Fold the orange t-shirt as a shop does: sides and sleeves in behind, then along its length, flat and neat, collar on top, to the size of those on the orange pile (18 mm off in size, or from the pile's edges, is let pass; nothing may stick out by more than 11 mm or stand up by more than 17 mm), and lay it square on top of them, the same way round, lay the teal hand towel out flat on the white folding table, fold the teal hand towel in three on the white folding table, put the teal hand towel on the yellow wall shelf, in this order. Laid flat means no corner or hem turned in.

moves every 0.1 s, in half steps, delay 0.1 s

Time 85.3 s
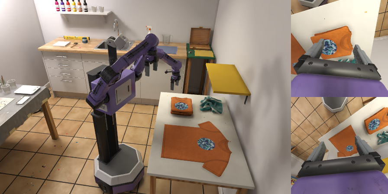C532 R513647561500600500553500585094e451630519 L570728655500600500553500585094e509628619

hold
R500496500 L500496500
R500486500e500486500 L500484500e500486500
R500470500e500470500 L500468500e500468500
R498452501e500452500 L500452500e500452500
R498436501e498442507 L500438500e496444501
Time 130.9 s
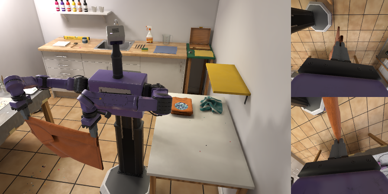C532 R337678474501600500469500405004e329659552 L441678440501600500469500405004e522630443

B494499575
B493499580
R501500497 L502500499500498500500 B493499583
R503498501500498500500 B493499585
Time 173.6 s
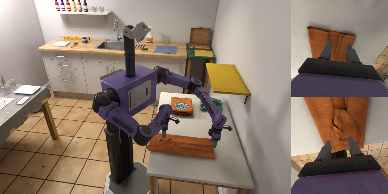C532 R537755527500600499485499401055e500689453 L621757503500600499485500401045e594681580

hold
R501506496500500500493
R501512489500500500475
R501524477
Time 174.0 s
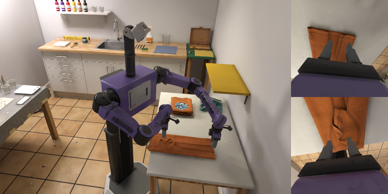C532 R537756527500600499485499401034e500689453 L622757503500600499485500401045e594681580

R500532466502500499480
R499542458
R500546454502500499491
R500546460
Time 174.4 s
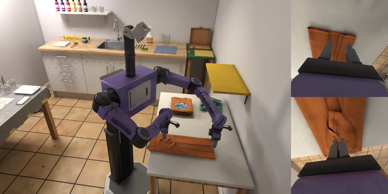C532 R538761522500600500485500401000e497691450 L622757503500600499485500401045e594681580

R499544471
R499540485
R501534497
R501526508
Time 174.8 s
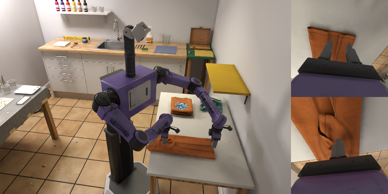C532 R538768517500600500485500401000e494693448 L622757503500600499485500401045e594681580

R501518516
R504510524
R505506528
R505502530
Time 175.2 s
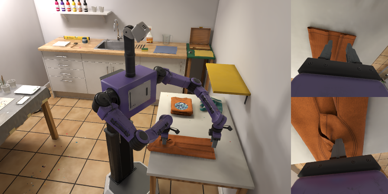C532 R538771520500600500485500401000e494695450 L622757503500600499485500401045e594681580

R505502530
R504500530
R504500530
R503500528
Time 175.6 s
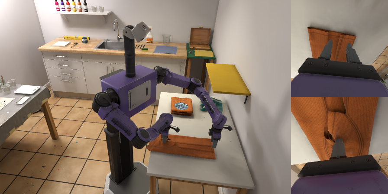C532 R539771525500600500485500401000e496696455 L622757503500600499485500401045e594681580

R504500526
R502500520
R502500514
R501500508
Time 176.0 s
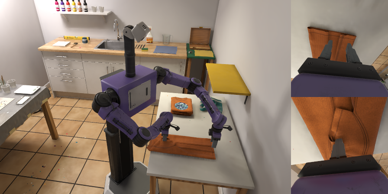C532 R539771529500600500485500401000e498696458 L622757503500600499485500401045e594681580

hold
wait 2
R499500504
R501500508
R501500516
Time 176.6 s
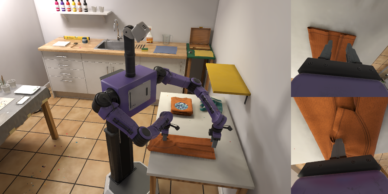C532 R539771530500600500485500401000e498697459 L622757503500600499485500401045e594681580

R501502523
R501502529
R502502531
R502500531
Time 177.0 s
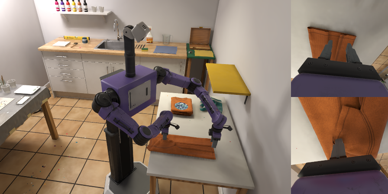C532 R540772533500600500485500401000e499697462 L622757503500600499485500401045e594681580

R502500531
R501498529
R500496527
R500488521
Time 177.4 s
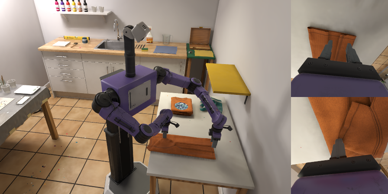C532 R540772538500600500485500401000e500697466 L622757503500600499485500401045e594681580

R501478516
R501466504
R502458493
R500452475
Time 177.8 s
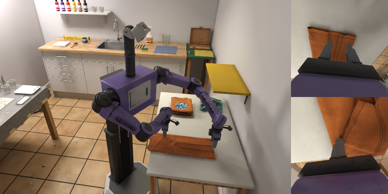C532 R540769541500600500485500401000e501696468 L622757503500600499485500401045e594681580

R504448459
R504446446
R502446442e494474447
R503454451e492480454
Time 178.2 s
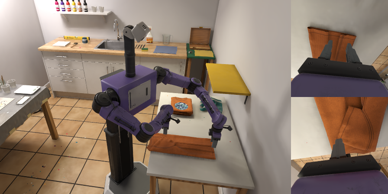C532 R541761535500600500485500401000e502692462 L622757503500600499485499401045e594681580

R502466461
R501480477
hold
hold
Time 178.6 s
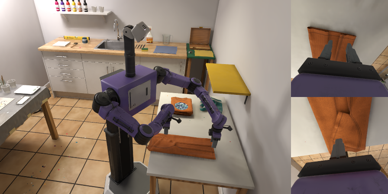C532 R541755528500600500485500401000e501689455 L622757503500600499485500401045e594681580

hold
hold
R502496493500504500500 L497496497500498500500
R503492484500508500510 L493492492500496500500
R507486470498518501506 L487486485500492500500
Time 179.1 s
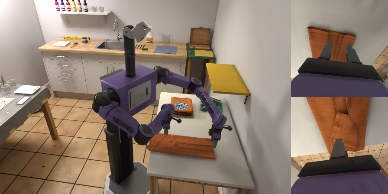C532 R541754528500600500484500401000e501689455 L621756503500600499485500401045e594681580

R509482455499526503497 L481480479502486499500
R513476441499536503500 L474474471502482499500
R513470431501542502506 L470468466503478501500
R515466424500546500500 L467464462501476502500
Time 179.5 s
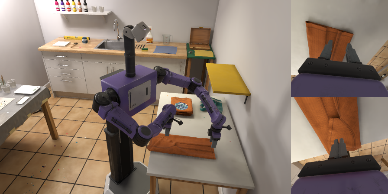C532 R543751520499600500470499405008e499688451 L618753500501600500493500400045e594680578

R516466419498548501500 L469462462501474502497e502494474
R515466417498550501500 L466462460500474500500
R516464419499550503504 L466464460502474499500
R516464419499550503500 L467462462502476499500
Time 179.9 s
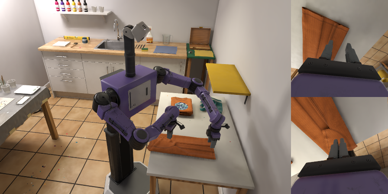C532 R545745507499600500445499416012e495686443 L613747493500600500507500400042e595678574

R516464419499550503500 L466462460503476501500
R515464417498550501500 L467462462501476502500
R516466419498550501504 L464464461501474502500
R516464419498550501500 L467464462501474502500e500488468
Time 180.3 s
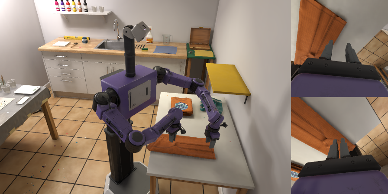C532 R548739494498600500424498435016e490683436 L608741487500600501521501402042e595676569

R516464419501548502503 L464464461503474501497e498490463
R516464419501548502500 L467462462502474499500
R517466417499550503500 L466462460502474499500
R518464419498550501500 L467462462500474500500
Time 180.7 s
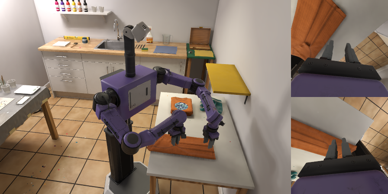C532 R551734481497600501409497458018e486681431 L602735481499600502535502406039e595674564

R516464419498550501504 L464464461501476502500
R516464419498550501500 L467462462501476502500
R516464419499548503500 L466462460503476501500e493480458
R516466419499548503500 L466462460503474501500e492482461
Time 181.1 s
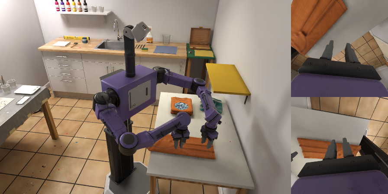C532 R553728468497600501401497485022e482679427 L597729475498600502548503412039e595670558

R516466419499548503505 L466464460502474499497e491480459
R516466419498550501500 L467464462500474500500e491482465
R518464419498550501500 L465464463500474500500
R517464421500550500500 L467462462501474502500
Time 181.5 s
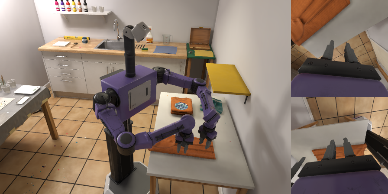C532 R556722455496600501401495513027e480675425 L591723468498600503560504420036e594667551

R517464421500550500504 L464462461501476502500
R516464419498550501500 L466462460501476502500
R517464421499548503500 L467464462502476499500
R515468428499544503500 L470466466502476499500
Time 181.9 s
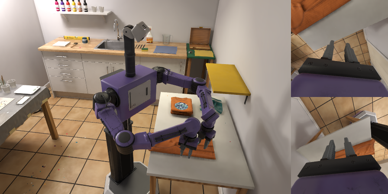C532 R559717442496600502408495540031e480672423 L586717462497600503571505429036e592663545

R514472439498538501500 L474470471500480500500e486484469
R510480453498528501500 L480478477501484502500
R506486467500520500503 L487484485
R505490482500512500500 L491490492500494500500
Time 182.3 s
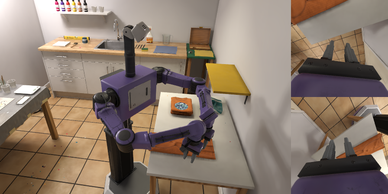C532 R561712432495600503419494558031e480669423 L582713457496600503578505438036e589659540

L497496497
R501498497
hold
hold
hold
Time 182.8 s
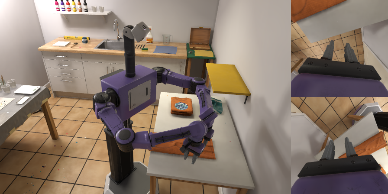C532 R561712430495600503421494561034e481668423 L581712457496600503579505439036e588659539

hold
B498500504
B491500515
B481499532
R497496505 L497496505 B471499552
R497494511 L497494511 B464497570
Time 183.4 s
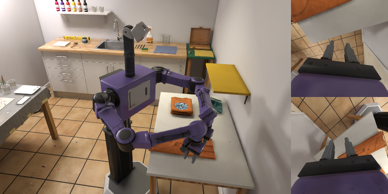C532 R562712433495600503420494559034e481668426 L581713460496600504580506441036e586659543

R500494513 B458496581
R501498508498498501500 B455495587
R501500502 L501500502 B454495585
B456495580
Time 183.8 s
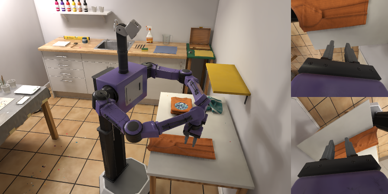C532 R567712464495600502410494543034e490668440 L581712494495600502590505457036e571658575

B460496570
B467496557
B475497542
R503502495 L503502495 B485497524
